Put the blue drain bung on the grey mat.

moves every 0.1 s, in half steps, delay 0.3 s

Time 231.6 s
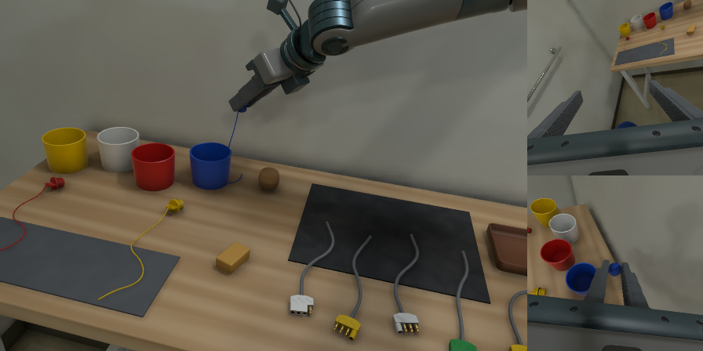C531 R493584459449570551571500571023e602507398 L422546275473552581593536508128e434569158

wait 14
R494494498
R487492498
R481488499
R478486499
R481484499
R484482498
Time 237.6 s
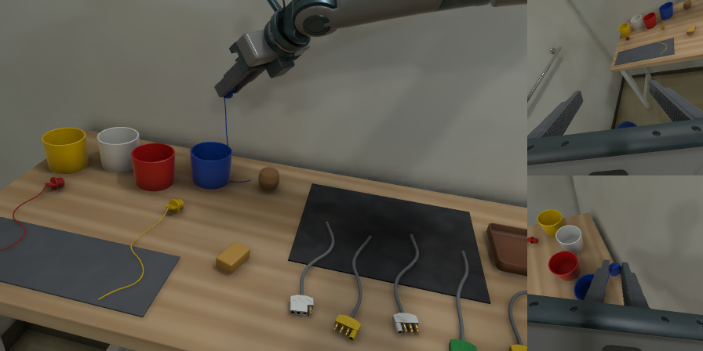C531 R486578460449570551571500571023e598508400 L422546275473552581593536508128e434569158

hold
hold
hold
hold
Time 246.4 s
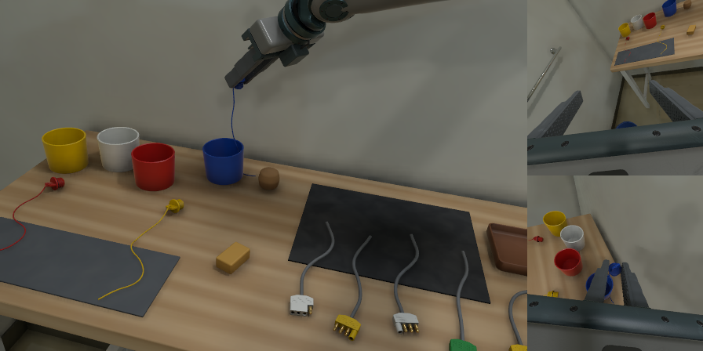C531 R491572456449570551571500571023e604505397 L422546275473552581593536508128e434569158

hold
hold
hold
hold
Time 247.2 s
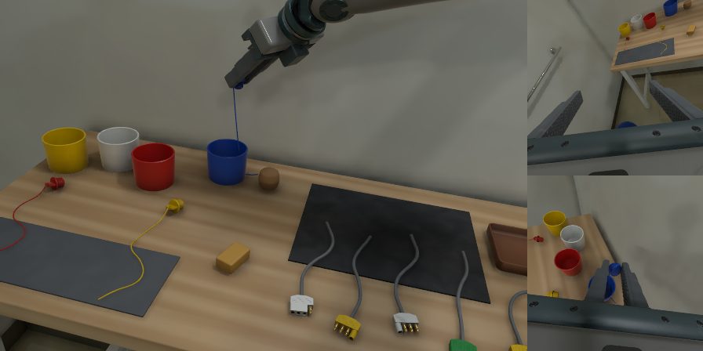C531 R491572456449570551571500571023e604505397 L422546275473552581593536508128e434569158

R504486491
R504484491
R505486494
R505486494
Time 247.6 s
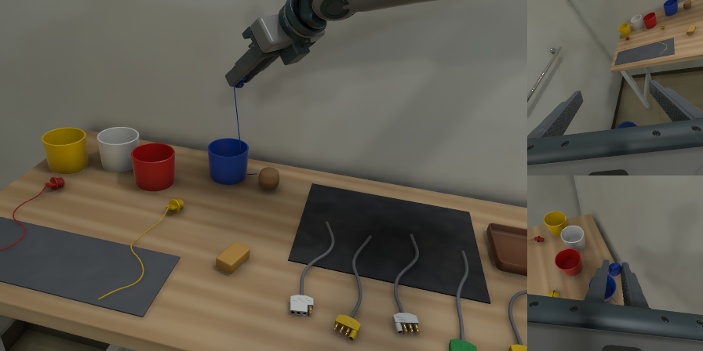C531 R491571456449570551571500571023e605504397 L422546275473552581593536508128e434569158

R505486494
R506486492
R506486492
R505486494
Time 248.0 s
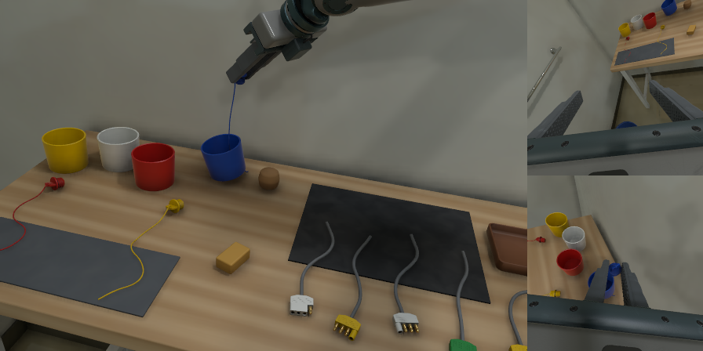C531 R491569455449569551571500571023e605503396 L422546275473552581593536508128e434569158

R503486492
hold
hold
hold
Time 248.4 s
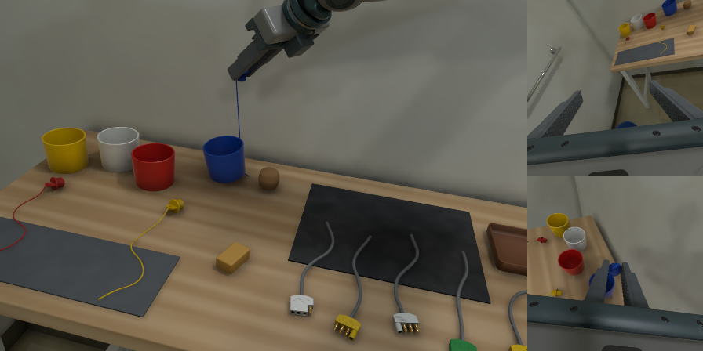C531 R492567454449570551571500571023e606503395 L422546275473552581593536508128e434569158

hold
hold
hold
hold
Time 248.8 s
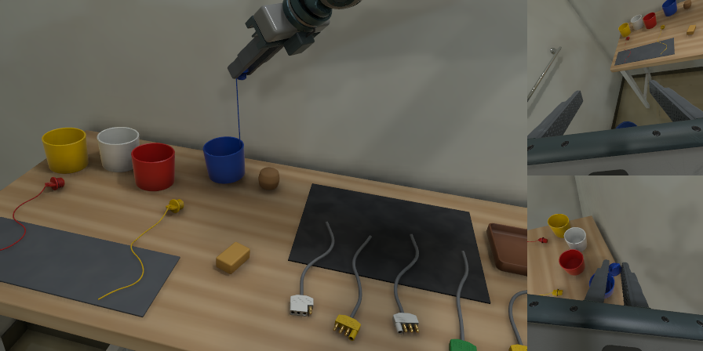C531 R492566454449570551571500571023e606502395 L422546275473552581593536508128e434569158

hold
hold
hold
hold
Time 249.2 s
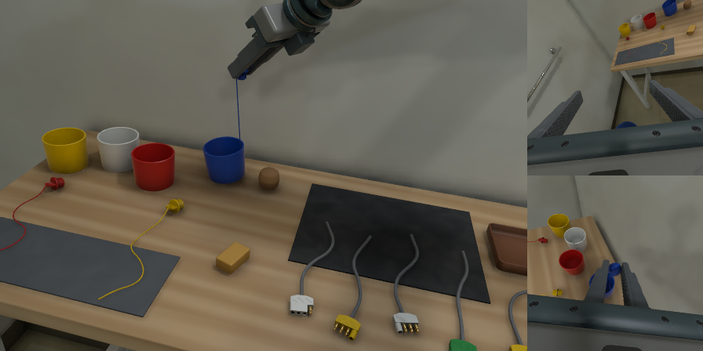C531 R492566454449570551571500571023e606502395 L422546275473552581593536508128e434569158

hold
hold
hold
hold
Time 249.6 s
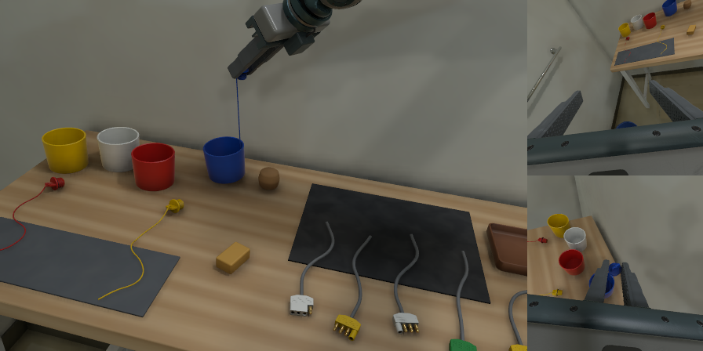C531 R492566454449570551571500571023e606502395 L422546275473552581593536508128e434569158

hold
hold
hold
hold
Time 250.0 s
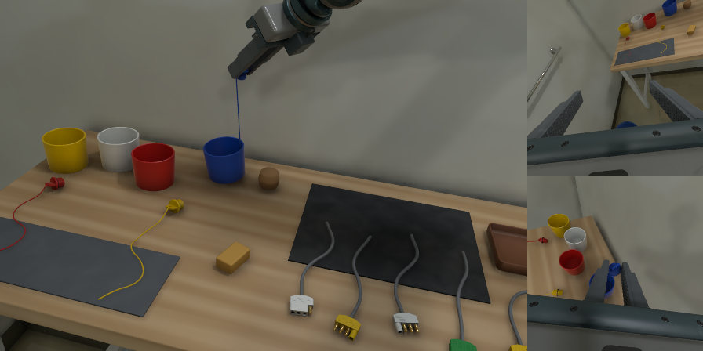C531 R492566454449570551571500571023e606502395 L422546275473552581593536508128e434569158

hold
hold
hold
hold
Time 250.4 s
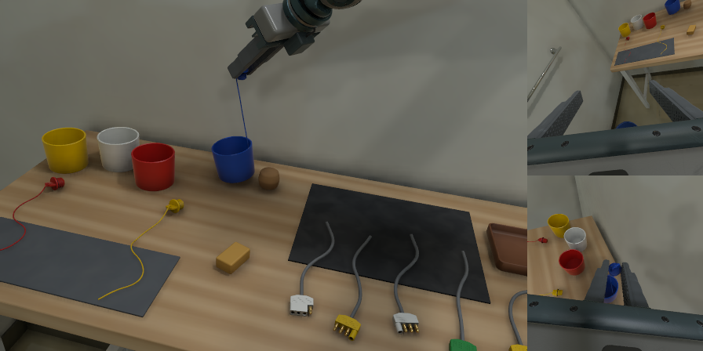C531 R492566454449570551571500571023e606502395 L422546275473552581593536508128e434569158

hold
hold
hold
hold
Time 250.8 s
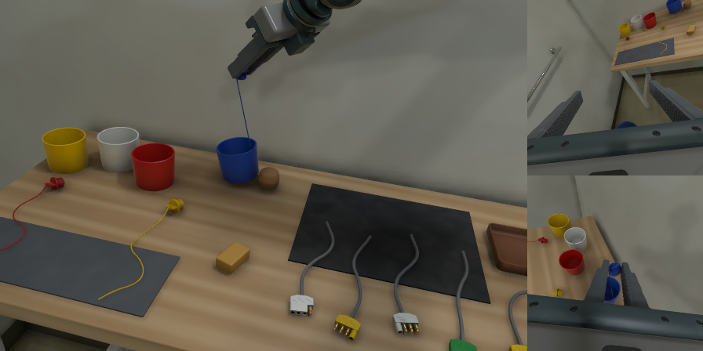C531 R492566454449570551571500571023e606502395 L422546275473552581593536508128e434569158

hold
hold
hold
hold
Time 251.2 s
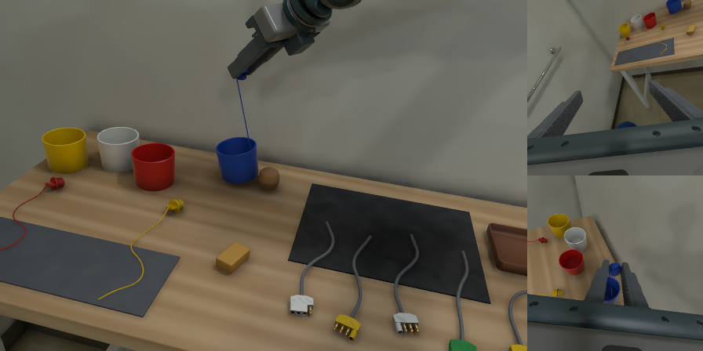C531 R492566454449570551571500571023e606502395 L422546275473552581593536508128e434569158

hold
hold
hold
hold
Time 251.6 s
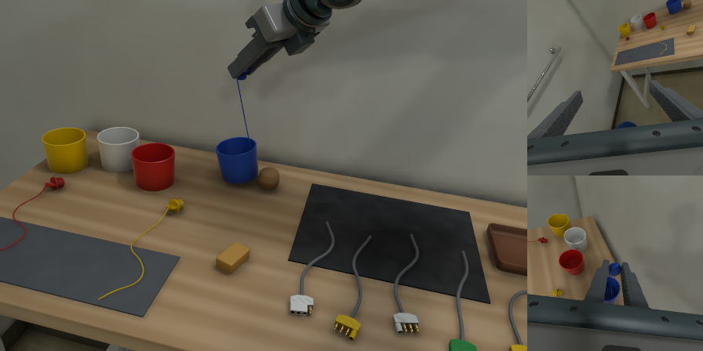C531 R492566454449570551571500571023e606502395 L422546275473552581593536508128e434569158

hold
hold
hold
hold
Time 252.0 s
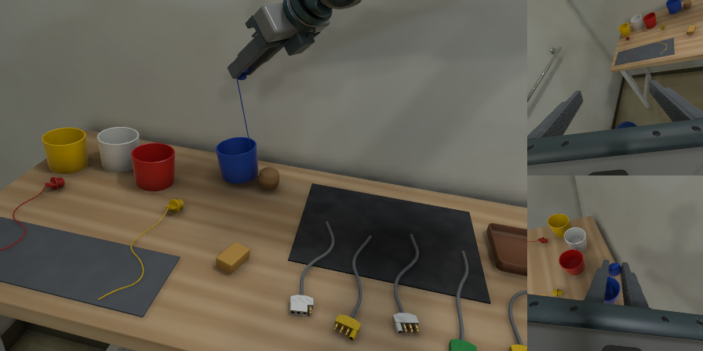C531 R492566454449570551571500571023e606502395 L422546275473552581593536508128e434569158

hold
hold
hold
hold
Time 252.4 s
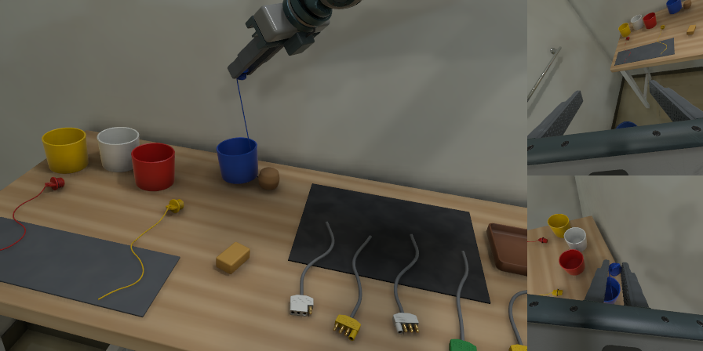C531 R492566454449570551571500571023e606502395 L422546275473552581593536508128e434569158

hold
hold
hold
hold
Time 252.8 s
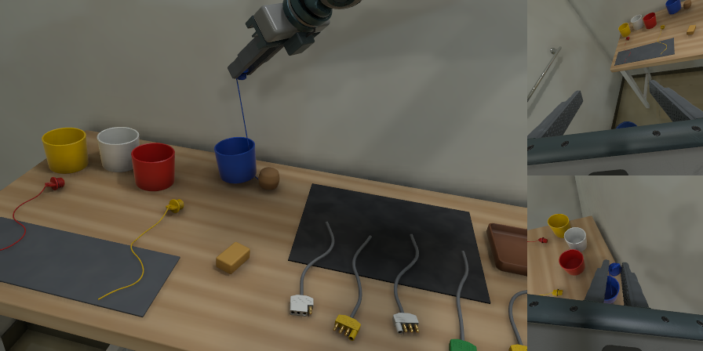C531 R492566454449570551571500571023e606502395 L422546275473552581593536508128e434569158

hold
hold
hold
hold
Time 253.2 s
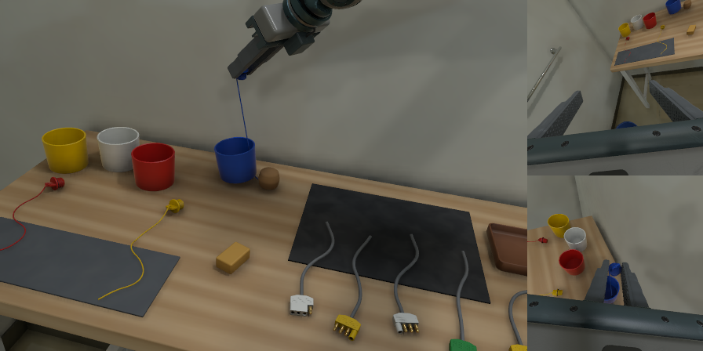C531 R492566454449570551571500571023e606502395 L422546275473552581593536508128e434569158

hold
hold
hold
hold
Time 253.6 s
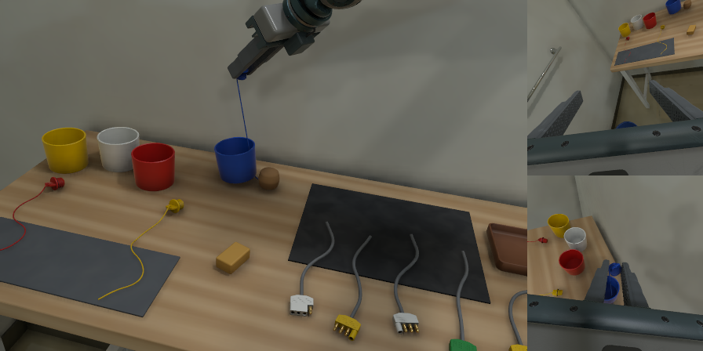C531 R492566454449570551571500571023e606502395 L422546275473552581593536508128e434569158

hold
hold
hold
hold
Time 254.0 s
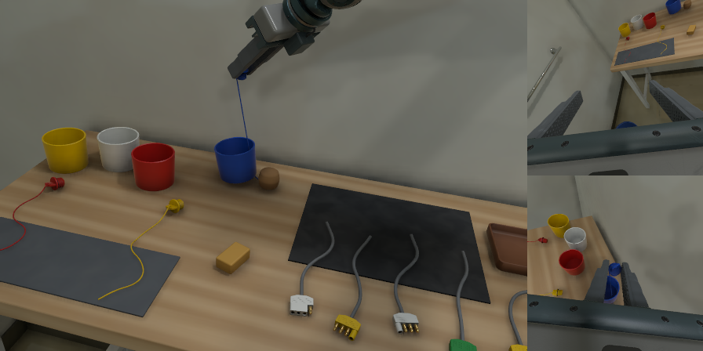C531 R492566454449570551571500571023e606502395 L422546275473552581593536508128e434569158

hold
hold
hold
hold
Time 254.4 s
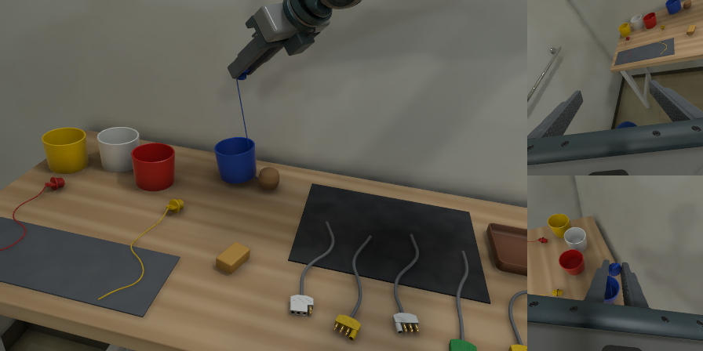C531 R492566454449570551571500571023e606502395 L422546275473552581593536508128e434569158

hold
hold
hold
hold
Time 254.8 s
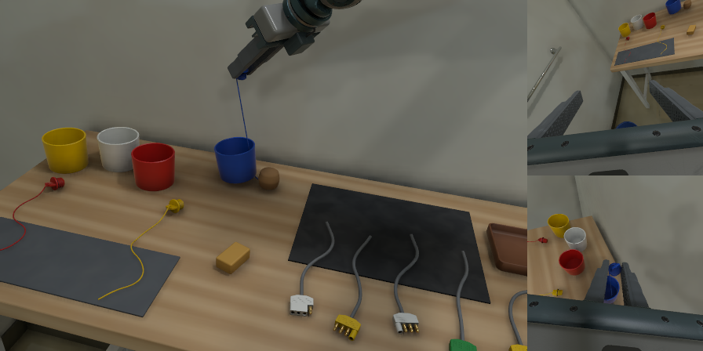C531 R492566454449570551571500571023e606502395 L422546275473552581593536508128e434569158

hold
hold
hold
R495496494
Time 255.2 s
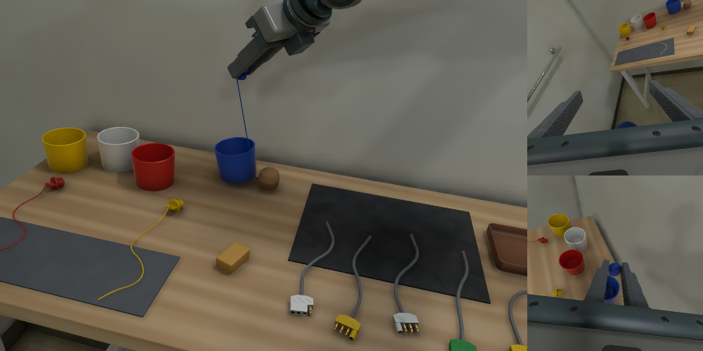C531 R492566454449570551571500571023e606502395 L422546275473552581593536508128e434569158

R486494489
R478494486
R472494484
R469496485
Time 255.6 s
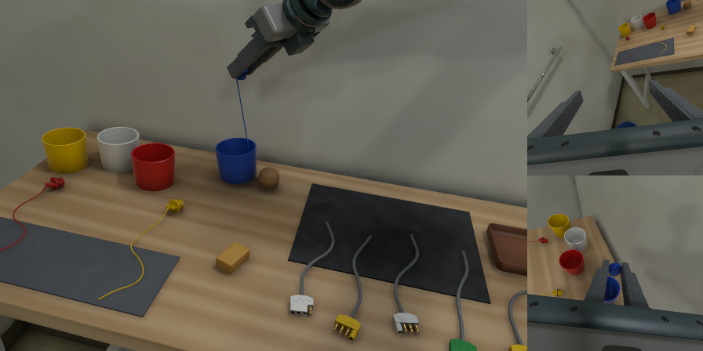C531 R491566453449570551571500571023e606503396 L422546275473552581593536508128e434569158

R469494485
R472494484
R472494484
R474494485
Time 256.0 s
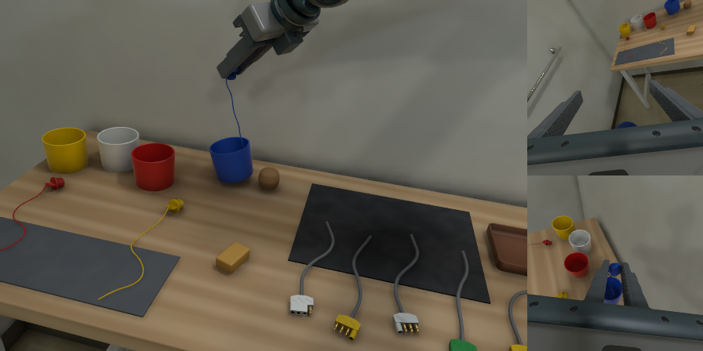C531 R487566451449570551571500571023e603504397 L422546275473552581593536509128e434569158

R477496488
R480496487
R483494490
R489494492
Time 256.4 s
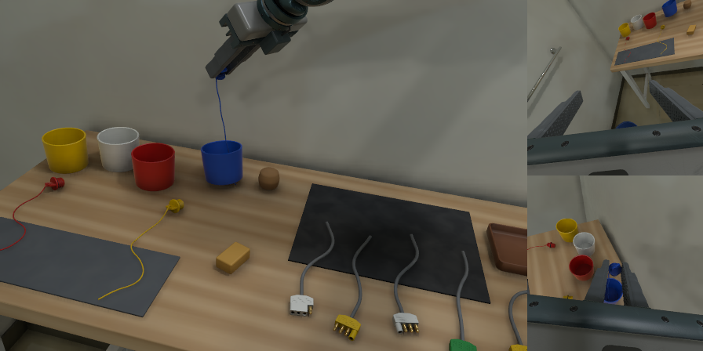C531 R481565449449570551571500571023e599507400 L422546275473552581593536508128e434569158

hold
hold
hold
hold
